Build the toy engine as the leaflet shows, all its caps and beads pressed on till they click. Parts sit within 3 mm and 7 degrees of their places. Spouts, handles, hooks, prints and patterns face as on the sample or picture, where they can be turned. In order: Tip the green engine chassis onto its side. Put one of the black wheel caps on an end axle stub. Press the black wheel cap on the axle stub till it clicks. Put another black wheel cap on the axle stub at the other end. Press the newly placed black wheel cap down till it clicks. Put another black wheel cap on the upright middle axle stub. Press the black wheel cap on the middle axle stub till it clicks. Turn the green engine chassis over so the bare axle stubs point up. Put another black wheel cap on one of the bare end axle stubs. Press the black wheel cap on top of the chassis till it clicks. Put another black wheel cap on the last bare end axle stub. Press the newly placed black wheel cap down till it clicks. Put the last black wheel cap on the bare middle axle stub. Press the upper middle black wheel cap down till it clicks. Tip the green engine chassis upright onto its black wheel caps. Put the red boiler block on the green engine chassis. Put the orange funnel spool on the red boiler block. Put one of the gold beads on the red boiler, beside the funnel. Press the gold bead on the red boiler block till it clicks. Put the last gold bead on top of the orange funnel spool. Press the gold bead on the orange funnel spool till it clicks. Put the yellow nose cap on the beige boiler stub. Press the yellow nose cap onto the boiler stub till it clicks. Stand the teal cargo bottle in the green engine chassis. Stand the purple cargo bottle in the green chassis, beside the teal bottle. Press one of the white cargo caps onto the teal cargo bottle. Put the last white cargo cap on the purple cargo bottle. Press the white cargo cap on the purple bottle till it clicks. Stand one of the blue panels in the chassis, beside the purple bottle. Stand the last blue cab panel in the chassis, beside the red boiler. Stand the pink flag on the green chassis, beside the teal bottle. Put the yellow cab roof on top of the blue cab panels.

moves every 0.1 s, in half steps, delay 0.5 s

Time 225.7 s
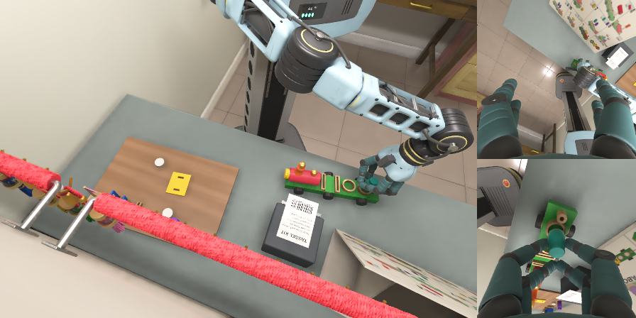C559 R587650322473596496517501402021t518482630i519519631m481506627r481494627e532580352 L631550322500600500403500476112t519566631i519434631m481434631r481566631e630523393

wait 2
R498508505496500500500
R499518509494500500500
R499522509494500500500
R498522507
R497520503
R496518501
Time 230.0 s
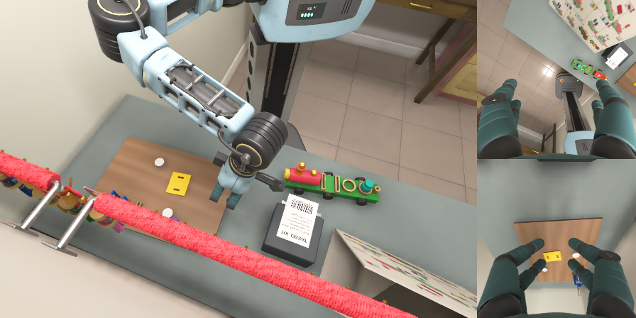C559 R491636310476597509463500407034t518475631i519525631m481526631r481475631e450568357 L631550321500600500403500476112t519566631i519434631m481434631r481566631e630523393

R470568452497500503500
R484544470
hold
hold
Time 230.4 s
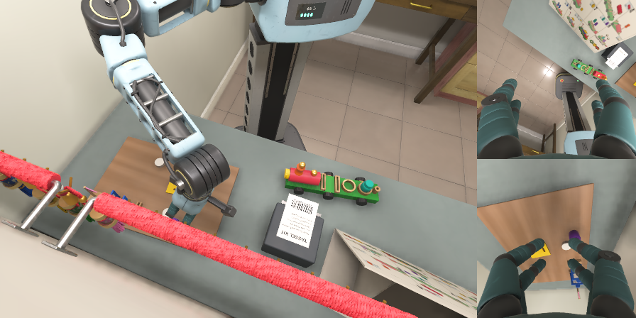C559 R473647301477596513454501411034t518475631i519525631m481526631r481475631e449571358 L630550322500600500403500476112t519566631i519434631m481434631r481566631e630524393

hold
hold
hold
hold
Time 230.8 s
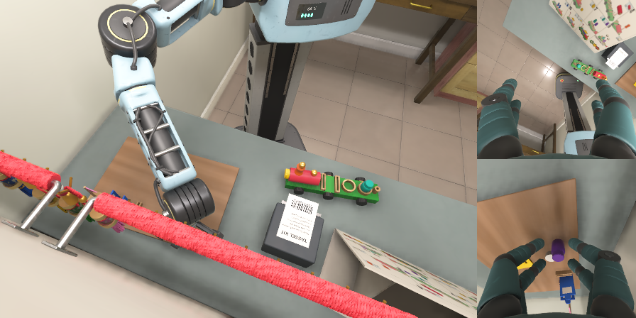C559 R469656295476596513454500411034t518475631i519525631m481526631r481475631e454575354 L631550321500600500403500476112t519566631i519434631m481434631r481566631e630523393

hold
R505496502
hold
hold
R503498503
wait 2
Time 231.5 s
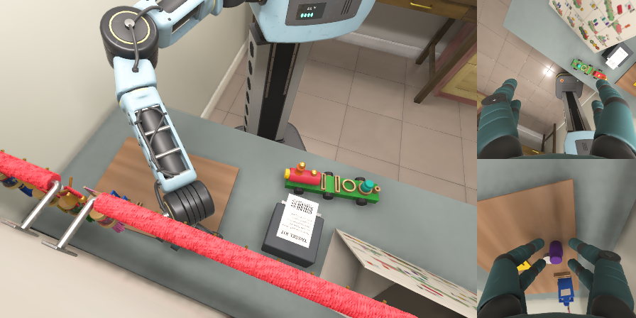C559 R469656295475596512454500411034t518475631i519525631m481526631r481475631e454575354 L630550321500600500403500476112t519566631i519434631m481434631r481566631e630523393

hold
hold
hold
hold
R482506514
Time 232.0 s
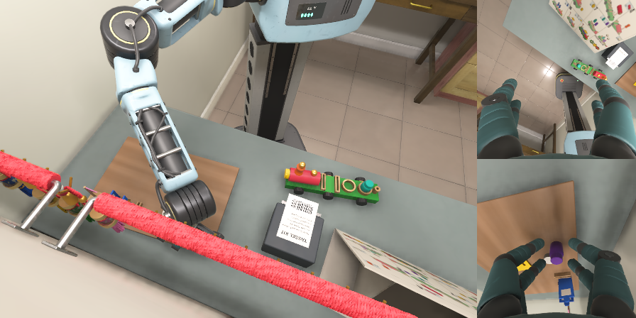C559 R469656295475596512454499411034t518475631i519525631m481526631r481475631e454575354 L631550321500600500403500476112t519566631i519434631m481434631r481566631e630523393

R462514524
R451520528502500499500
R455518527t500505500i500494500m500495500r500506500
R469512519t500502500i500498500m500498500r500502500
R483506511t500505499i500492498m500492498r500508498
Rt500504500i500495500m500496500r500505500
R498498505
R500498504t500498501i500502501m500497501r500503501
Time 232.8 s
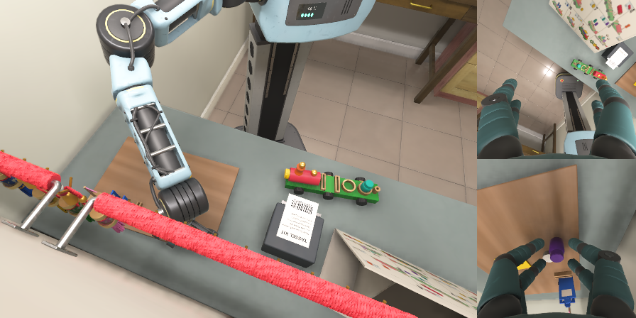C559 R464659298476596513454500411034t518475631i519525631m481526631r481475631e450576357 L631550321500600500403500476112t519566631i519434631m481434631r481566631e630523393

Rr500503500
Rm500496500r500503500
Rt500503499i500496499m500498499r500503499
Rt500508498i500488497m500492497r500509497
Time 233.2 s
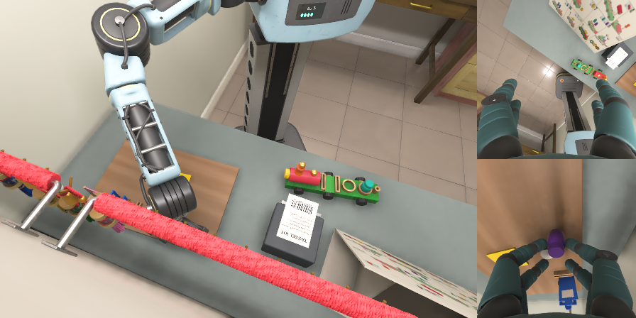C559 R461660299476596513454500411024t518480631i519520631m481520630r481482630e449576358 L631550321500600500403500476112t519566631i519434631m481434631r481566631e630523393

Rt500505500i500495500m500498500r500501500
Rt500501500i500498499m500499500r500501500
Rt500505498i500491497m500495498r500505498
Rt500510496i500484493m500488495r500513494
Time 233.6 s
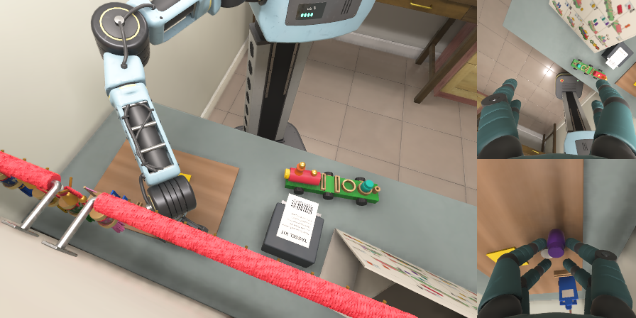C559 R461660299476596513454500411027t518478631i519521631m481517631r481485631e449576358 L630550321500600500403500476112t519566631i519434631m481434631r481566631e630523393

Rt500511496i500482493m500486494r500514494
Rt500511496i500482493r500511495
hold
hold
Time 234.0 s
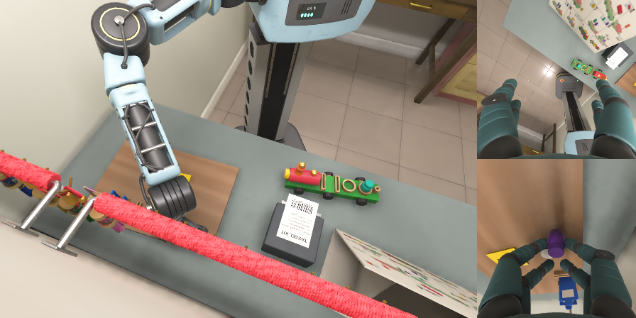C559 R461660299476596513454500411023t518480631i519519631m481514630r481488630e449576358 L631550321500600500403500476112t519566631i519434631m481434631r481566631e630523393

R520488501
R540478503
R558474533
R571472566
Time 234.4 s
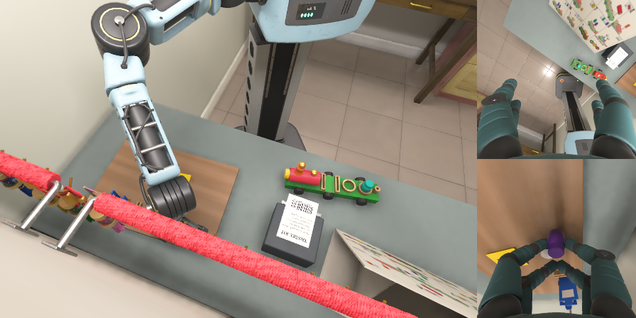C559 R461660299476596513454501411021t518481630i519518631m481507627r481495627e449576358 L630550321500600500403500476112t519566631i519434631m481434631r481566631e630523393

R596462580500498500500e484482513
R619450573e500478496
R643438557500496500500e528478474
R657432543500494500500e551478456
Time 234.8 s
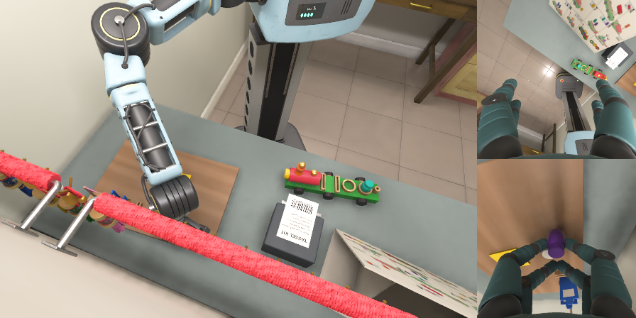C559 R464658299476596513454500411021t518481630i519518631m481507627r481495627e449575358 L630550321500600500403500476112t519566631i519434631m481434631r481566631e630523393

R665430536e569480445
R668432533500494500500e584474441
R670438532502494499500
R672448533502494499500
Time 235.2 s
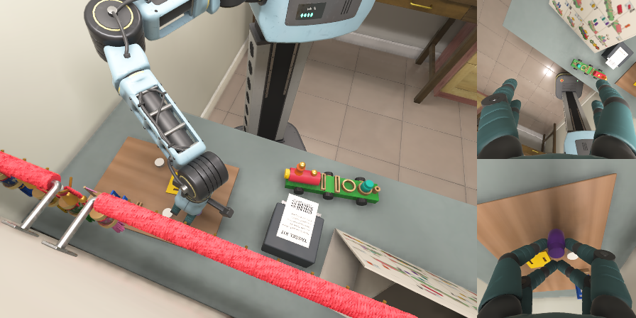C559 R479652310475596512455500411021t518481630i519518631m481507627r481495627e448572359 L630550322500600500403500476112t519566631i519434631m481434631r481566631e630523393

R676458531502494499500
R679472533501494497500
R681486534499494498500e646502461
R681498534499494498500e655508473
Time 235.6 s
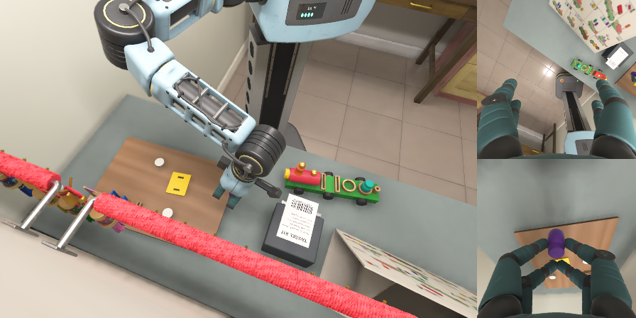C559 R505642315475596511458499409021t518481630i519518631m481507627r481495627e460568350 L631550321500600500403500476112t519566631i519434631m481434631r481566631e630523393

R681506534499494498500e663512487
R679516533499494498500e667520503
R667536531499494498500e664532517
R645556529499494498500
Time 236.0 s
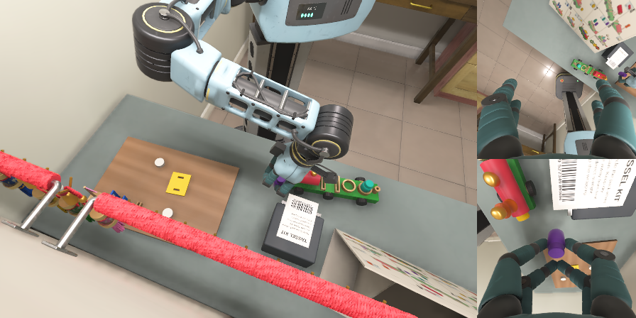C559 R532636319474596511461500408021t518481630i519518631m481507627r481495627e480568342 L631550321500600500403500476112t519566631i519434631m481434631r481566631e630523393

R603570522
R561572512
R526552507
R508530503
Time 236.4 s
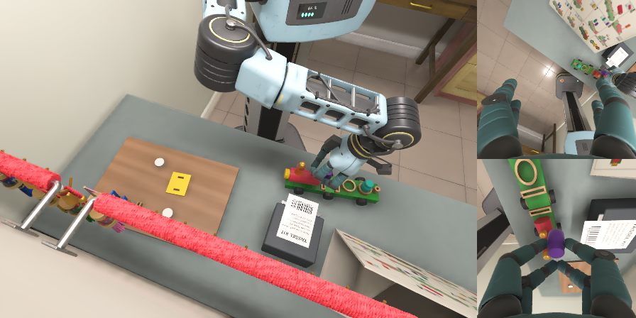C559 R560637324474596510464500407021t518481630i519518631m481507627r481495627e506570341 L631550322500600500403500476112t519566631i519434631m481434631r481566631e630523393

hold
hold
hold
R498500501
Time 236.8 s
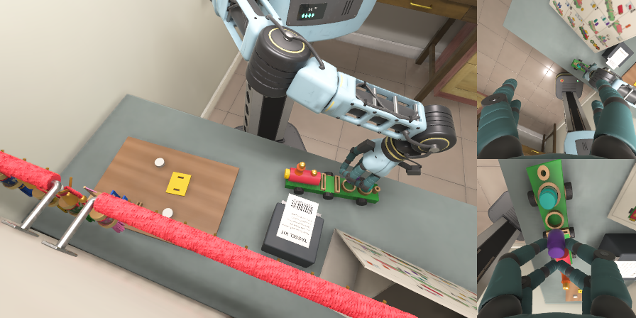C559 R576647327473596510466500406021t518481630i519518631m481507627r481495627e520577345 L631550322500600500403500476112t519566631i519434631m481434631r481566631e630524393

hold
hold
hold
hold
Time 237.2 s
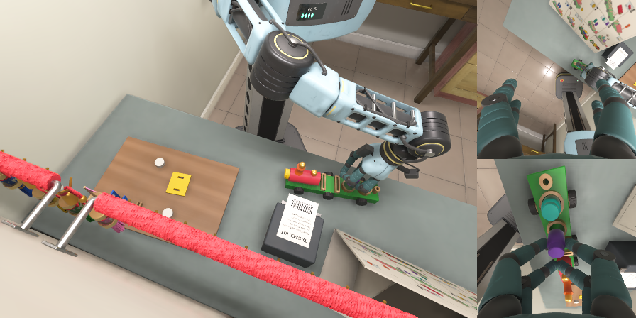C559 R577650327474596509466500406021t518481630i519518631m481507627r481495627e520578345 L631550322500600500403500476112t519566631i519434631m481434631r481566631e630524393

hold
hold
R496498501
R494500502
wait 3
R498498501
hold
R498500501
R498508501
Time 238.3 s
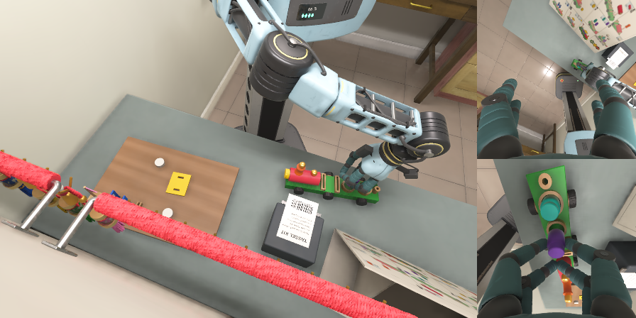C559 R577650327474596509466500406021t518481630i519518631m481507627r481495627e520578345 L631550322500600500403500476112t519566631i519434631m481434631r481566631e630524393

R500518500
R500522500
R501522502
R499520503500500500500
R498518501
R498514501
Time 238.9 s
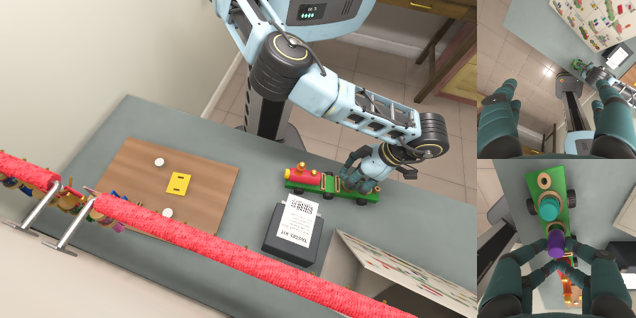C559 R577651327474596509466500406021t518481630i519518631m481507627r481495627e520579345 L631550322500600500403500476112t519566631i519434631m481434631r481566631e630524393

hold
hold
hold
hold
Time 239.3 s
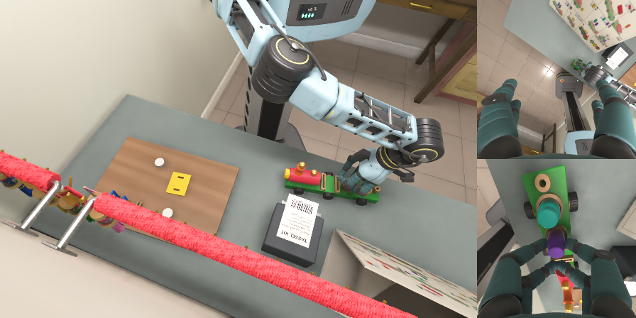C559 R577655327474596510466500406021t518481630i519518631m481507627r481495627e521581346 L631550322500600500403500476112t519566631i519434631m481434631r481566631e630524393

Rt500505498i500490497m500496498r500504498
R497500503t500501500i500501500m500501500r500501500
Rt500498500i500502500m500502500r500498500
R496498501t500496500i500504500m500504500r500496500
R498496501t500493500i500506500m500511501r500486501
R498492501t500493500i500507500m500513502r500484502
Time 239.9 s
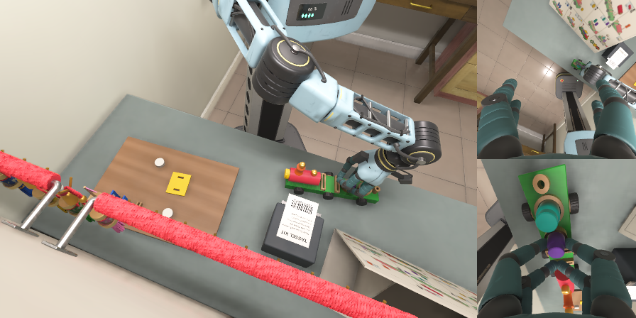C559 R577656327474596510466500406021t518481630i519518631m481507627r481495627e522582346 L631550322500600500403500476112t519566631i519434631m481434631r481566631e630524393

R499472498502498499500t500498501i500503500m500512503r500485503
R495450493502494499500i500501500m500508502
R476438482503482497500m500505502r500494502e471464486
R448436473504468494500m500503501e445456476
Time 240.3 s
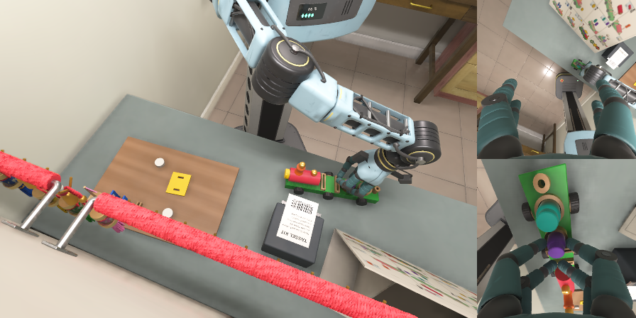C559 R577656327474596510466500406029t518477630i519522631m481512628r481491628e521581346 L631550322500600500403500476112t519566631i519434631m481434631r481566631e630524393

R420444465507450491500
R397454463511434489500
R379462460512424487500m500501500
R368466460514420486500
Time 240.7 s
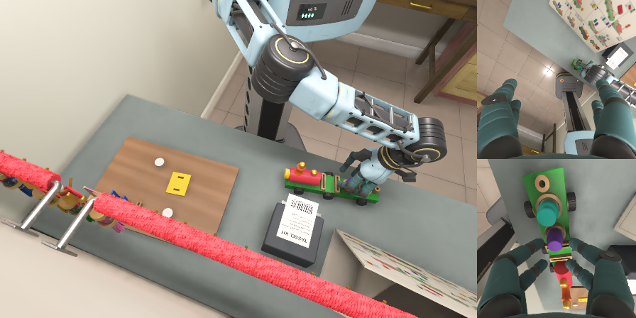C559 R576650325474596509469501405035t518475631i519526631m481523630r481477630e520579345 L631550322500600500403500476112t519566631i519434631m481434631r481566631e630524393

R362468460514418486500e363474501
R359472464512418487500
R357478466513418489500
R357484471513416489500
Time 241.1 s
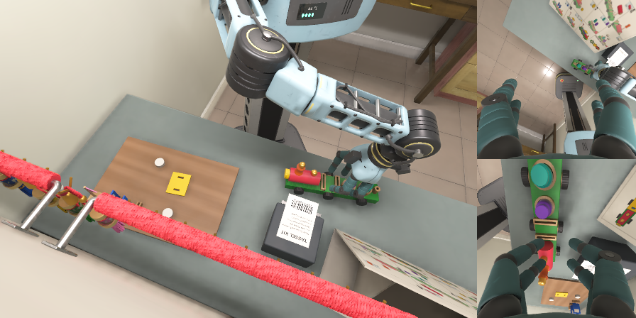C559 R562643319477597506500506400035t518475631i519526631m481525631r481475631e504572341 L631550322500600500403500476112t519566631i519434631m481434631r481566631e630523393

R356492478511416489500
R354500485509416490500
R351510492507416491500e381504562
R348520498505416491500e388504570
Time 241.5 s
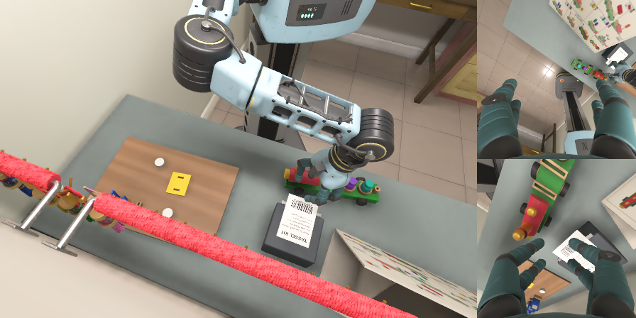C559 R541638313483599504544511411035t518475631i519526631m481525631r481475631e481569342 L631550322500600500403500476112t519566631i519434631m481434631r481566631e630524393

R348528507503416490500
R348536513501416491500
R348540519501416491500
R348544519502414493500
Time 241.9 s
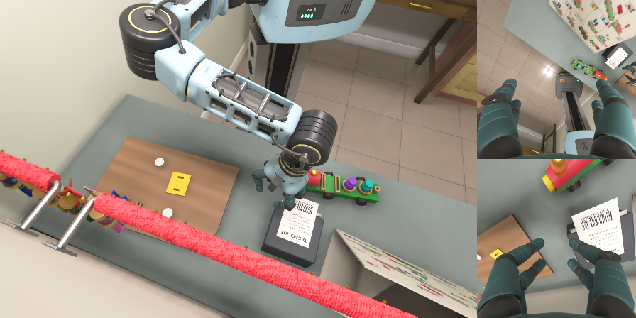C559 R518638309488599502579510440034t518475631i519526631m481525631r481475631e461569349 L631550321500600500403500476112t519566631i519434631m481434631r481566631e630524393

R350544517502414493500
R357542507502418493500
R369538483500432494500
R387532459499448496500
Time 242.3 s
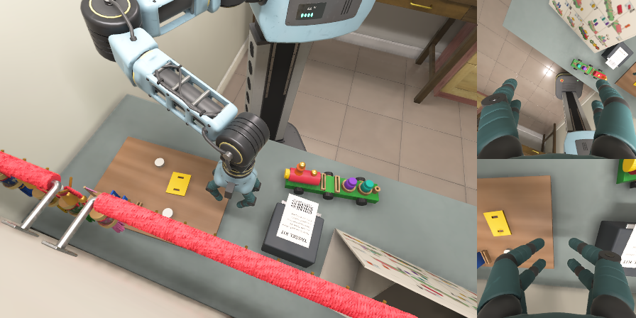C559 R494643310494600499598505481034t518475631i519526631m481525631r481475631e444571363 L631550322500600500403500476112t519566631i519434631m481434631r481566631e630523393

R417524443499468498500
R445514442
R472506457
R489500477
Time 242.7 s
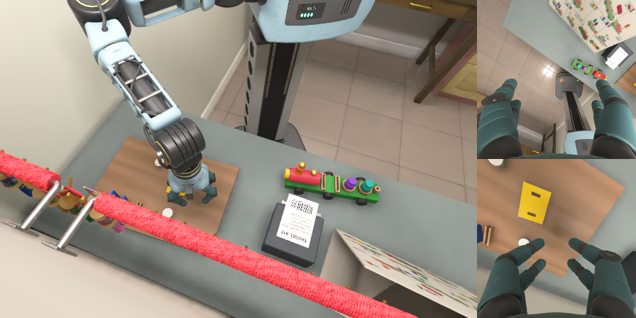C559 R471650311500600499597500525034t518475631i519526631m481525631r481475631e435574376 L630550322500600500403500476112t519566631i519434631m481434631r481566631e630523393

hold
hold
hold
hold
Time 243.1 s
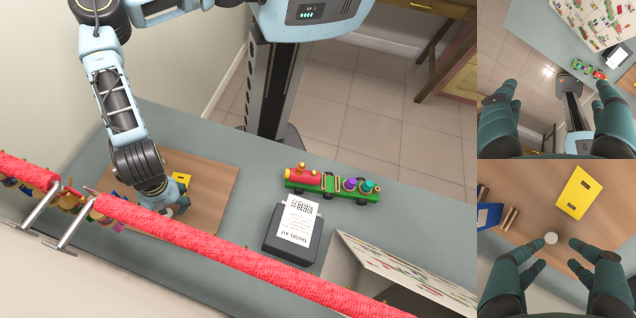C559 R460653302502600499593499538034t518475631i519526631m481525631r481475631e437574373 L630550321500600500403500476112t519566631i519434631m481434631r481566631e630524393

hold
hold
R503498503
R505498502
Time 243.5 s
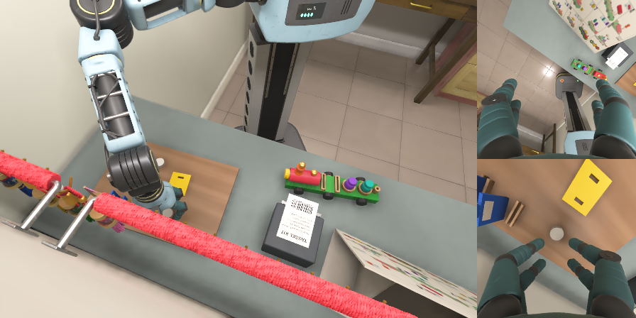C559 R459653301501600499592500538034t518475631i519526631m481525631r481475631e437575372 L630550321500600500403500476112t519566631i519434631m481434631r481566631e630523393

hold
hold
hold
hold
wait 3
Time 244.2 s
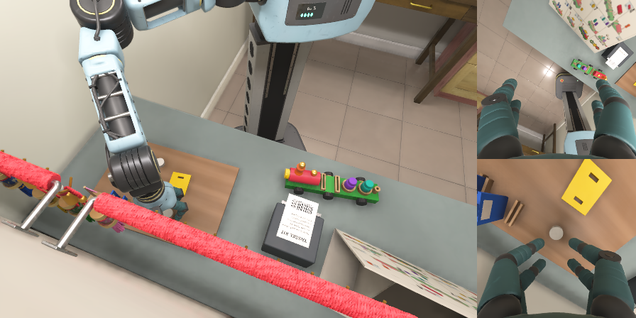C559 R460653301501600499592500538034t518475631i519526631m481525631r481475631e437575372 L630550321500600500403500476112t519566631i519434631m481434631r481566631e630523393

R501514502
R499530503498500501500
R499544503e509506486
R499548503e512504480
R501544502e512506482
R503536501t500506500i500494500m500494500r500506500
R501522502i500489500m500489500r500511500
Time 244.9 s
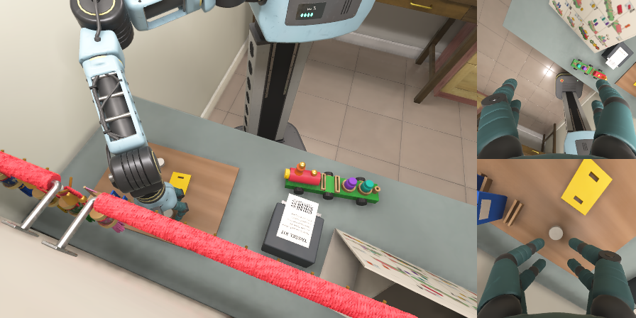C559 R460655301501600499592500538034t518475631i519526631m481525631r481475631e438575371 L630550322500600500403500476112t519566631i519434631m481434631r481566631e630523393

R501514502t500506500r500507500
Rt500506500i500495500m500495500r500505500
Rt500503499i500498499m500499499r500502499
Rt500507497i500492497m500494497r500507497
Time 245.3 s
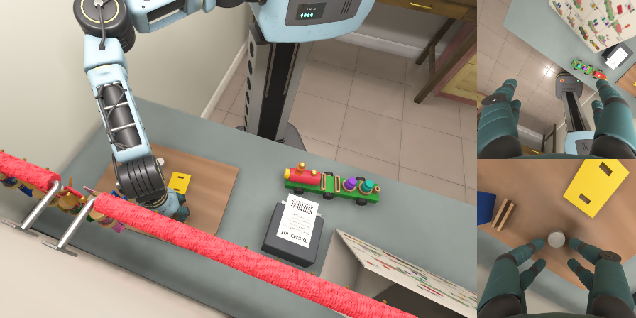C559 R460663301501600498592500538033t518476631i519525631m481525631r481475631e439576369 L630550321500600500403500476112t519566631i519434631m481434631r481566631e630524393

Rt500510496i500486494m500489495r500512495
Rt500510496i500484494m500488495r500513495
Rt500509497m500492497r500509497
Rr500504499
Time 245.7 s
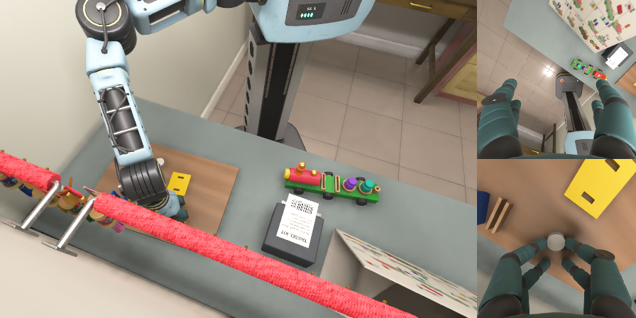C559 R460664301501600498593500538024t518480632i519520632m481516631r481483631e439576369 L631550322500600500403500476112t519566631i519434631m481434631r481566631e630524393

hold
hold
R503478507t500508498i500487496m500499500r500501500
R507458517t500507498i500488496m500501500r500499500
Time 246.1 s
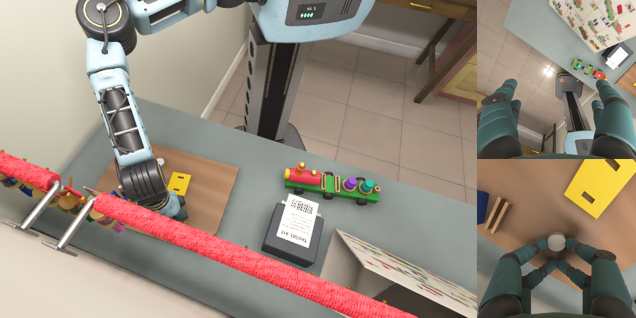C559 R460664301501600498593500538022t518481631i519519631m481507627r481494627e440576369 L631550322500600500403500476112t519566631i519434631m481434631r481566631e630524393

R525454546t500506498i500489496
R547460574i500490497m500501500r500499500
R585464578r500499500
R618458565m500502501
R646452543t500505499r500498501
R661448527502502499500i500491498e535488441
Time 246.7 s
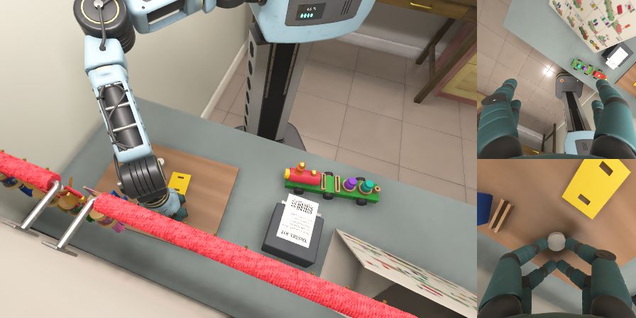C559 R461660303501600498592500538022t518481631i519519631m481508627r481493628e437575372 L630550321500600500403500476112t519566631i519434631m481434631r481566631e630524393

R670446517e552484424
R671446514e567482413
R673448513e582484407
R675452512e594484407
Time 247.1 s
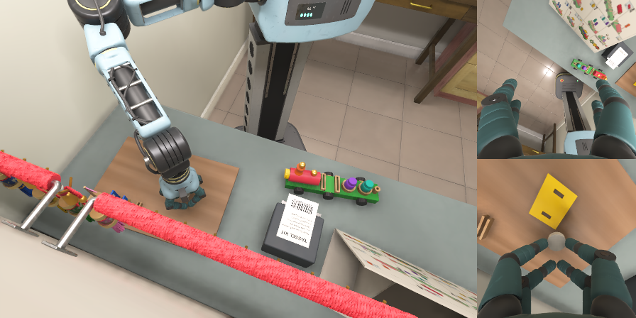C559 R476654313500600497593501538022t518481631i519519631m481509628r481492628e435574375 L630550322500600500403500476112t519566631i519434631m481434631r481566631e630524393

R677460512499502498500e607482410
R677470512
R679480511
R680488510499502498500
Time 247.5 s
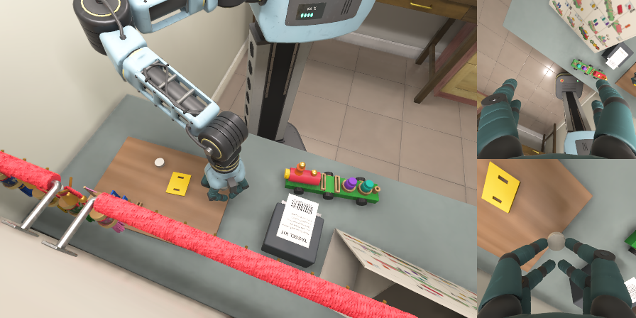C559 R503646315500600498593501537023t518481631i519519631m481510628r481491629e444572362 L631550321500600500403500476112t519566631i519434631m481434631r481566631e630523393

R680498510
R681504512i500491497e664508457
R679512513501502497500
R679516511
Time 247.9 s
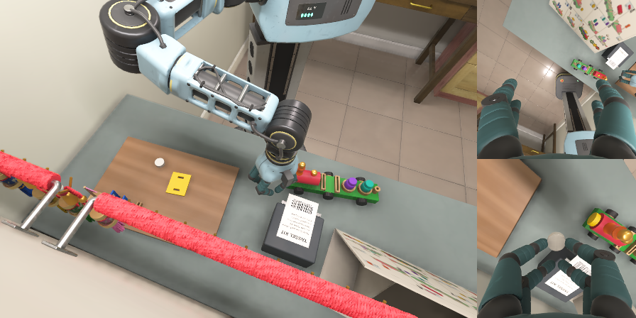C559 R530641316500600498593501536023t518481631i519519631m481510628r481491629e462570349 L631550321500600500403500476112t519566631i519434631m481434631r481566631e630524393

R676520510499502498500
R670522510
R642522510e649526534
R607522509
